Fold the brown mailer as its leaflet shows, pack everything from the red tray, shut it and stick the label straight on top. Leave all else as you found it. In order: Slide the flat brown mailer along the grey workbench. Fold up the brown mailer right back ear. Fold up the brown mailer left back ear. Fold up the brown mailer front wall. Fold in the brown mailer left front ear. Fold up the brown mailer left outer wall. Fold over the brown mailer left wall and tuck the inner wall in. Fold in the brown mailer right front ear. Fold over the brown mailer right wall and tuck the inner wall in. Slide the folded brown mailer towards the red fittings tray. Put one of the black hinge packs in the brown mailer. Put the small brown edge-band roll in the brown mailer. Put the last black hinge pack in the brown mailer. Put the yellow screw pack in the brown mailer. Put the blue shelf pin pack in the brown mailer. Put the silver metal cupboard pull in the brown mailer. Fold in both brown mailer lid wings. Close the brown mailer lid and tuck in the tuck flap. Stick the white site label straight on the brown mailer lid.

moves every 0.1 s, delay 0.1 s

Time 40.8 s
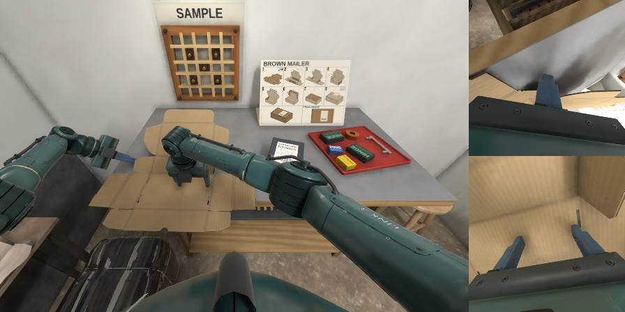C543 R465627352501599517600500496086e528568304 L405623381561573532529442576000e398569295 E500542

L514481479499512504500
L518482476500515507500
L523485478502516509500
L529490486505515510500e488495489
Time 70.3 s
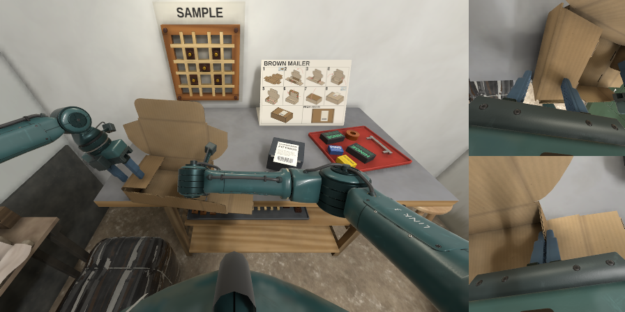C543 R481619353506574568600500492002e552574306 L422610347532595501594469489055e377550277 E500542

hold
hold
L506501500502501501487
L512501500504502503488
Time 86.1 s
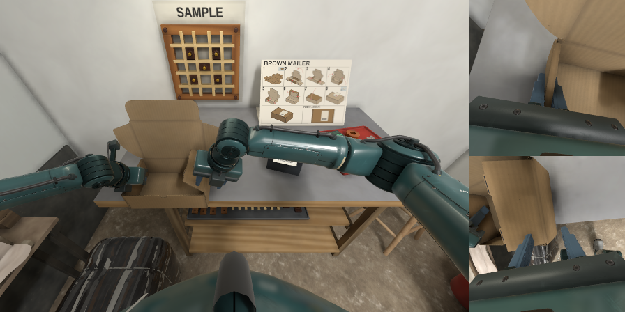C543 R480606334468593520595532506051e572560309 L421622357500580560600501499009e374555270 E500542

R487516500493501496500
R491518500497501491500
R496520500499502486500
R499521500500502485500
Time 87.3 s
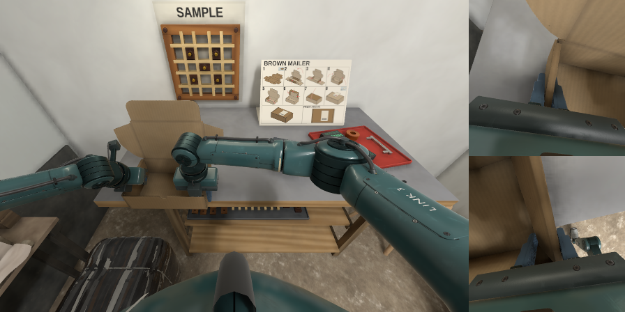C543 R475624334501600508600499498037e547561310 L421621357500580561600501499009e374555270 E500542

hold
R502501499500501500490
R504500499500502500490
R503499500501501500490
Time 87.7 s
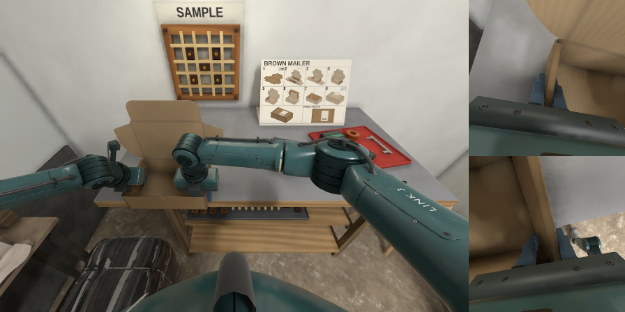C543 R476624334501600508600499498030e548561310 L421622357500580560600501499009e374555270 E500542

R504499501501500500490
R504500501501500501490
R503501500500500501490
R503501500500500502490
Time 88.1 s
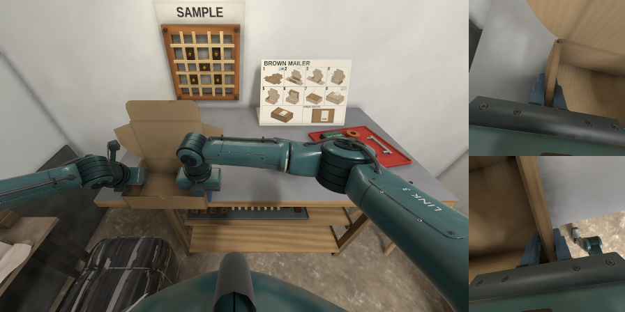C543 R477623334498600509600502498023e551561310 L422622356501580560600500499009e374555270 E500542

R502501500501500503490
R502500501501500503490
R501500500500500502491
R501501500500500499493
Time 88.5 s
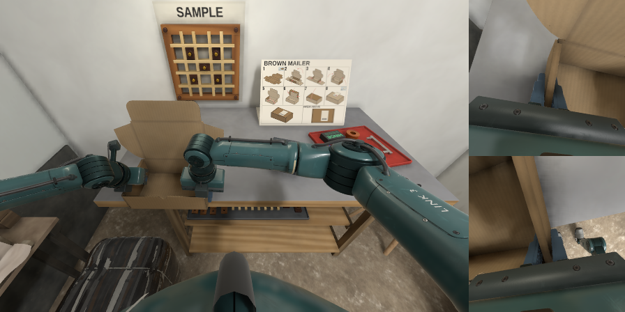C543 R478623334493599509600508498015e555562310 L422622356501580560600500499009e374555270 E500542

R500501500500501496493
R500501500500501494493
R500501500499501494494
R500501500499501497495
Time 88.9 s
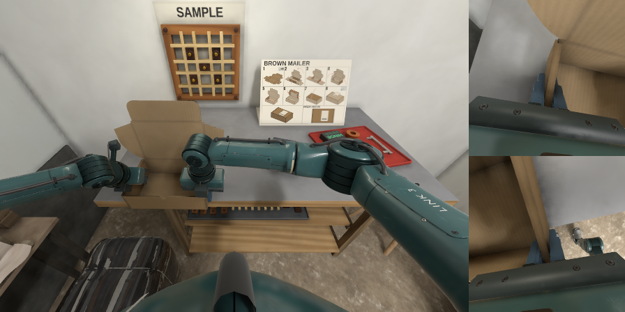C543 R478623334498600510600503498010e552562311 L422621357500580560600500499009e374555270 E500542

R500501500500501499495 L501500500
hold
hold
R499504501499501500508
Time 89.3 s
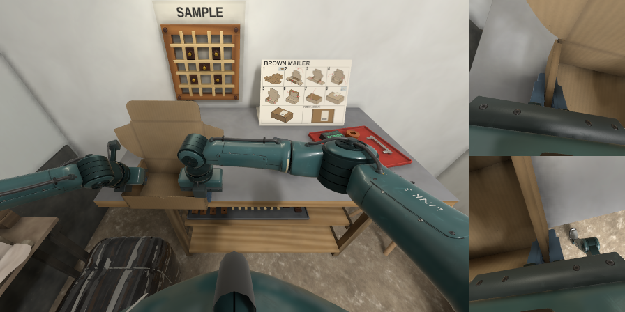C543 R478623334501600509600500498009e551561311 L422622357501580560600500499009e374555270 E500542

R499508501
R499511501
R500513501500501500508
hold
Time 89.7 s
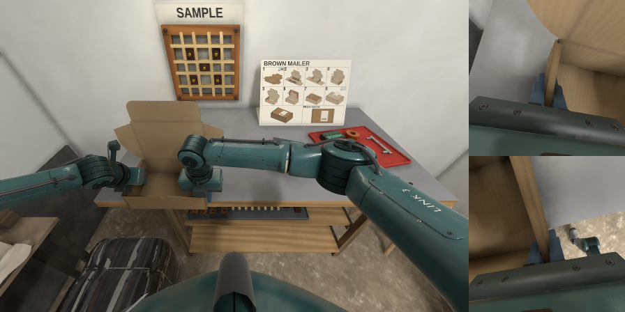C543 R478625334501600509600499497010e550562311 L421622357500580560600500499009e374555270 E500542

R499508500
hold
hold
hold
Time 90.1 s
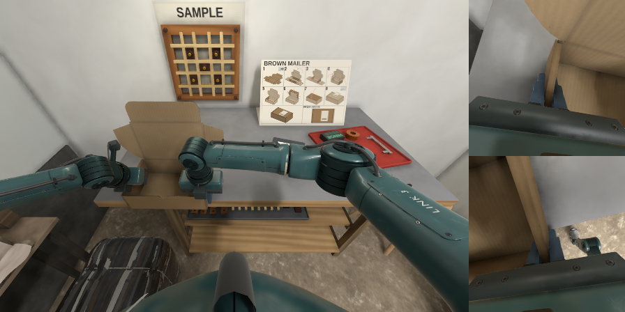C543 R478626334501600509600500497010e550563310 L422622357500580560600500499009e374555270 E500542

R500504500500500500510
R500503500500500500511
hold
R500500500500500500511
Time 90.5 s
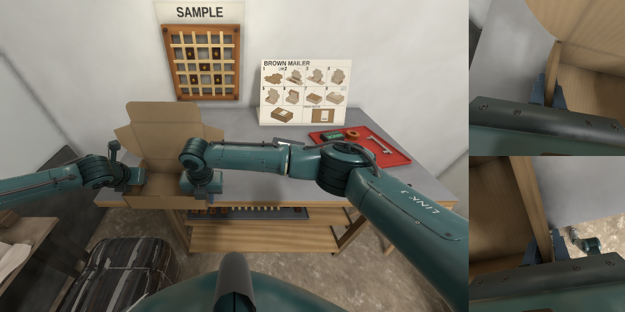C543 R478627334501600509600500497021e550563310 L422622356501580560600500499009e374555270 E500542

hold
R500499501
hold
R500499502502500500500
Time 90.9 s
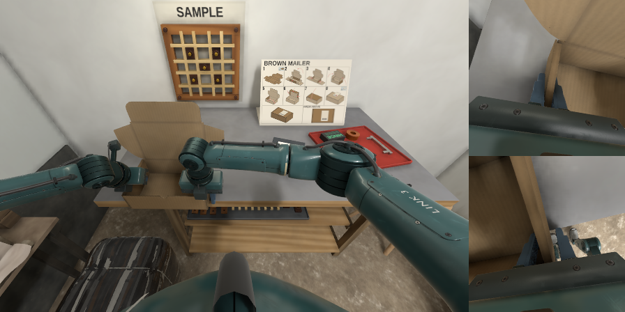C543 R478626334501600509600500497032e550563310 L422622356501580560600500499009e374555270 E500542

R501497511510501497500
R503495521518502495503
R503493525522502495500e493486503
R503492526522502494500
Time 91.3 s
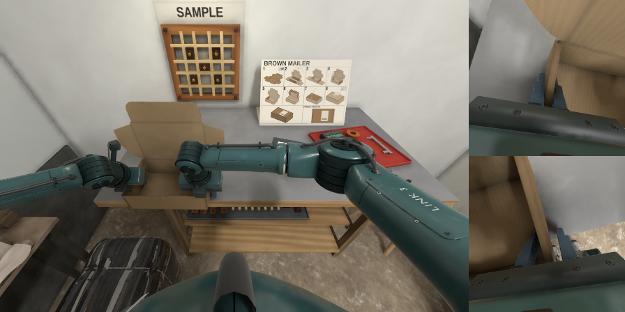C543 R479625340506596527600495495035e549561310 L422622356501580560600500499009e374555270 E500542

R503491526522502494500
R503493524521502495500
R502497517516502496500
R501502509509501497500
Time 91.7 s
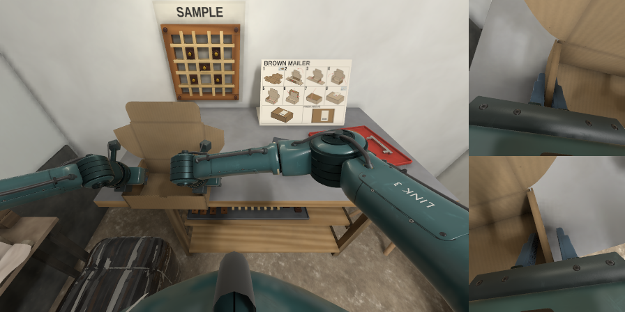C543 R480622351514582555599490490035e545557311 L422621356501580560600500499009e374555270 E500542

R500507504504500499500
R501510501
R501511500
R501514500
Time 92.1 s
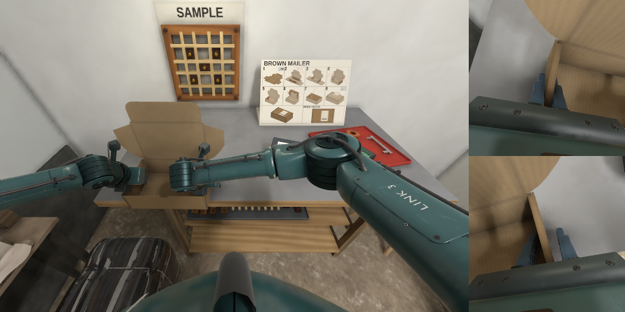C543 R480623352516579560599489489035e543558311 L422621357500580560600500499009e374555270 E500542

hold
hold
R502512501
hold
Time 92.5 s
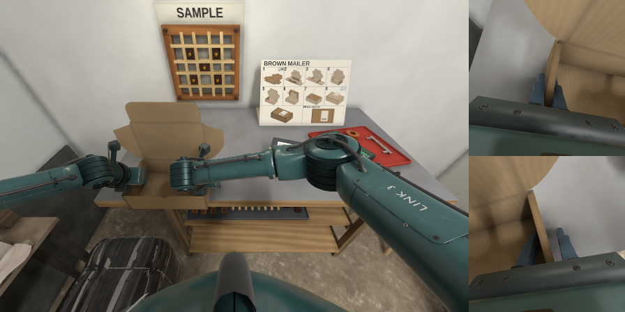C543 R480624352515580558599489489035e543558311 L422622357500580560600500499009e374555270 E500542

R502510501502500500491
R500505502502498503500
R499499503503495506483 L501501502500501500500
R499497503503495506500
R499498502503496504482 L501500501500501500500
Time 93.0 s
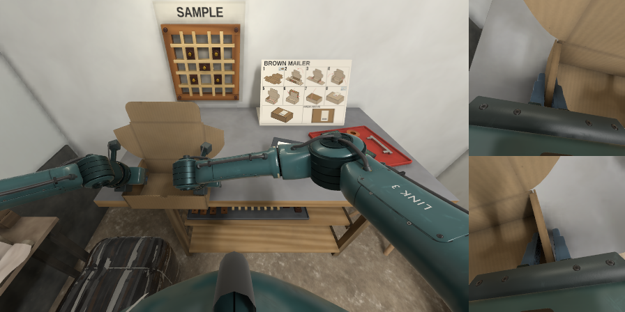C543 R480623352510581558600494492019e547558311 L422621357501580560600500499009e374555270 E500542

R498499502502497503500 L501501501
R499500502501498502500 L501501500500501500500
hold
R500499501 L502500500
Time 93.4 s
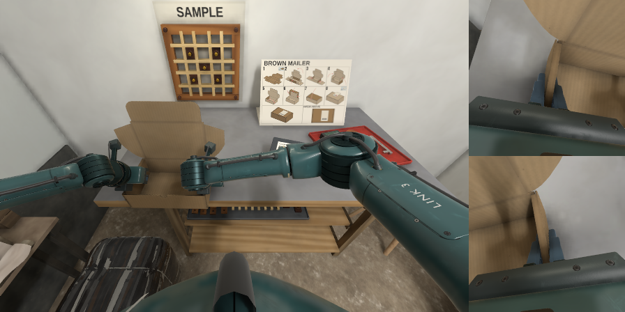C543 R479623353502580560600500498009e550558311 L422621357501580560600500498009e374555270 E500542

R503494502e503494501 L506495501
R509490504e509491502 L511490503
R517492507e517493502 L519492505
R524497510e521493502 L526497508
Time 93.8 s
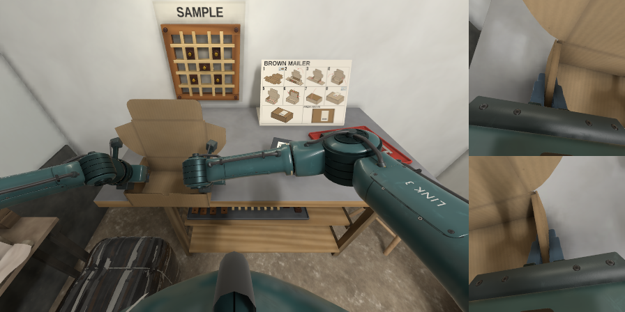C543 R481621353502580560600499498009e552556312 L424620358501579561600500498009e375555271 E500542

R527499512 L529500510
R527499512501500500500 L529500510e515503522
R527499511 L529500509
R527499511 L529499509499501500500
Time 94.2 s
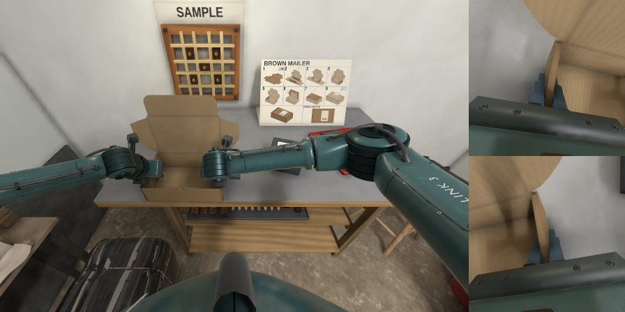C543 R492621358501580560600499499009e563554312 L435619362501579561600500498009e380558280 E500542

R527499511 L529500509499500500500
R527498512 L529500509
R527498511 L529500509
R527498512e520495496 L529500509
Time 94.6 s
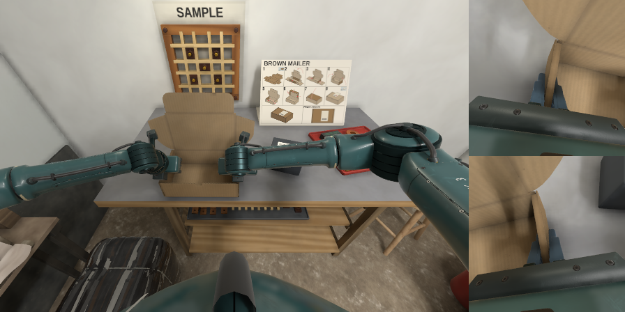C543 R504621362501580560600499499009e573553311 L447619366500580561600501499009e388560289 E500542

R526499511501500500500e521493495 L528501508
R524500510 L526502508
R516505507 L517506505
R506508504 L508509501
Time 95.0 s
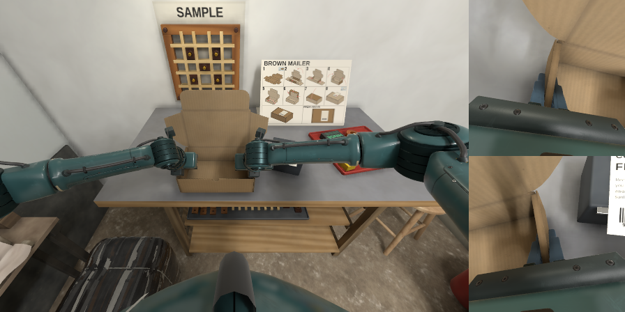C543 R516621366501580560600499500009e582551308 L459619370500580561600500499009e397563296 E500542

R501505502
R500501501 L501502499
hold
hold
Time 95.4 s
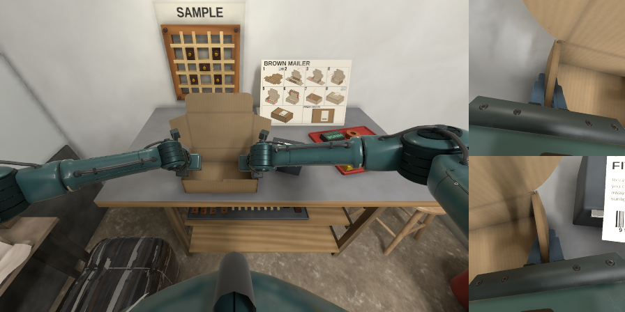C543 R518623367500580560600499500009e583553308 L461622371500580561600500500009e399564297 E500542

R500499501501501500510 L501500499499501500510
R500498501501501500514 L501499499499501500514
R500497501
R500498500500501500516 L500498501500500500514e499495501
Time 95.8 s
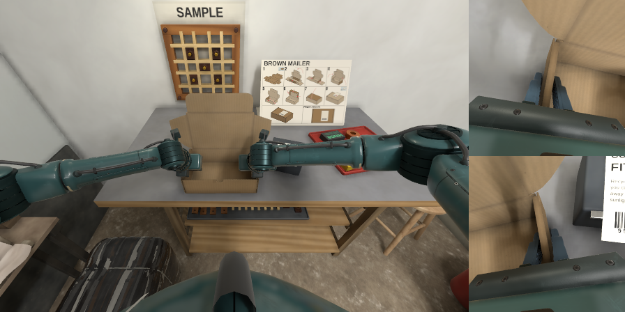C543 R518623368501580560600499500022e583553308 L461621370500580560600500499023e399564297 E500542

L500498501
R500499500 L500498500
hold
hold
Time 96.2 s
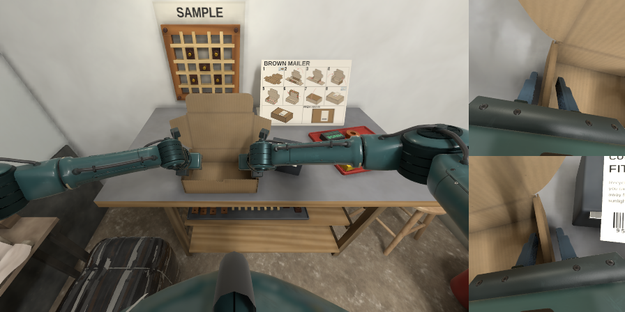C543 R518622368501580560600499499034e583552308 L461621371500580560600500499035e399563297 E500542

hold
R500481499 L500485500
R500462499 L500469500
R502453497e509472499 L499461500
R508456493498500500508 L498463498
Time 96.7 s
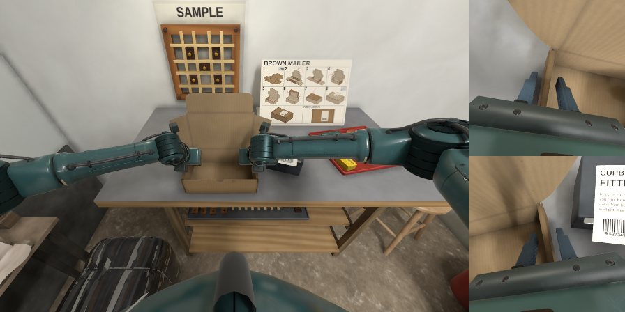C543 R518614367501580560600500499034e585548308 L461614370501580560600500499035e398560297 E500542

R523467482495500500500 L492467490497497499500e491482497
R539479470492500500514 L485470479494493499500
R547487463490500500500 L477478468492489498500
R549491461490500500507 L471487461490487498500
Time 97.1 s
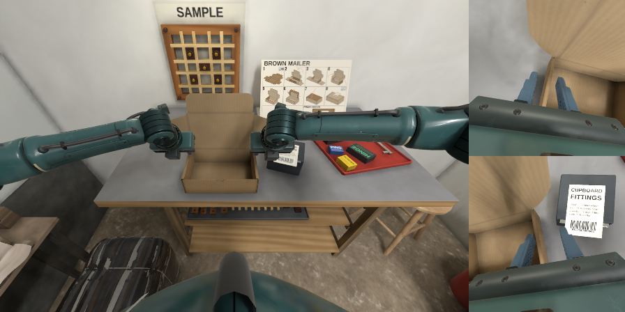C543 R527599360501583555600499499049e596539303 L457599366498582557600499504035e394553296 E500542

R550492460490500500500e545493462 L468491458489486498500
R550492461489500500507e542492458 L469491458489486498500
R550493460489500500500e538496454 L469490457489486498500e478491475
R550493460489501500507e535500451 L469490457489486497500e480490474
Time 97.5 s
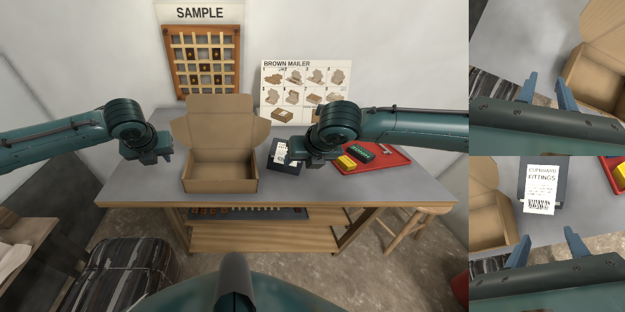C543 R549594343500591542600500500064e616535286 L444594348492590543597498524035e384549287 E500542

R550491460489501500500e531502448 L469490457489486497500e480490471
R547492463490500500500e525503449 L471491459489486498500
R529496477494500500500e514504468 L482495474492491499500
R510500492
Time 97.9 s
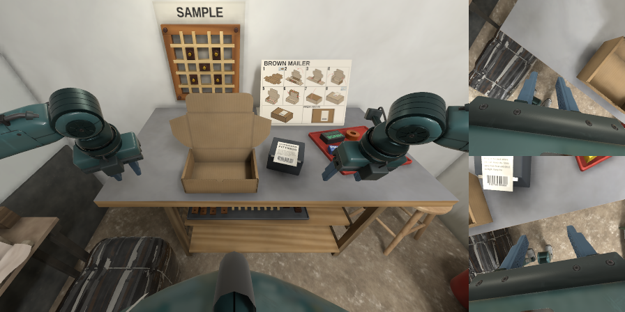C543 R570590326500596528600500499071e629536264 L431589330488596526590499543035e375545275 E500542

hold
hold
hold
hold
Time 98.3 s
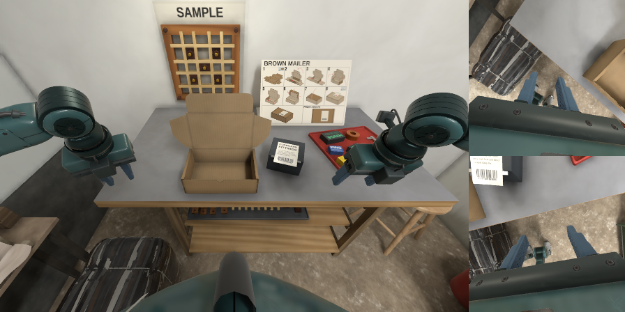C543 R572591323500596527600500499071e630537261 L430589328488597523589500546035e375545273 E500542

L500500500 B502498503
B507492512
B514484525
B520478537
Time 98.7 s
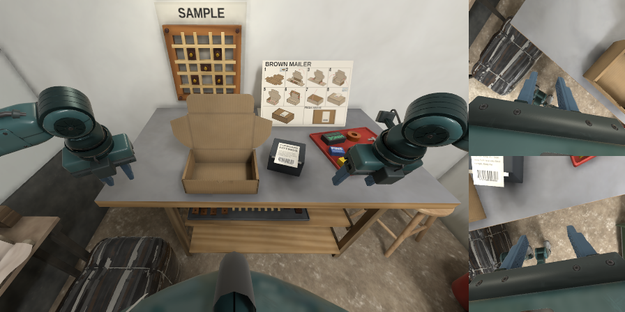C543 R572590324500596527600500499071e631537261 L430589328488597523589500546035e375545274 E500542

B524473545
B527471549
B527471548
B524474543
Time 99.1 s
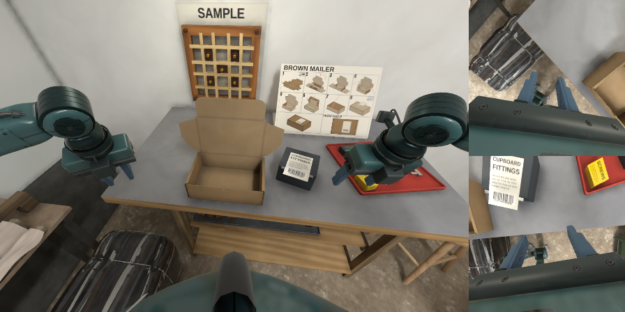C543 R572591323500596526600500499071e630537261 L430589328488597523589500546035e375545274 E500542

B519478536
R500499499 B513485525
B506493511
hold
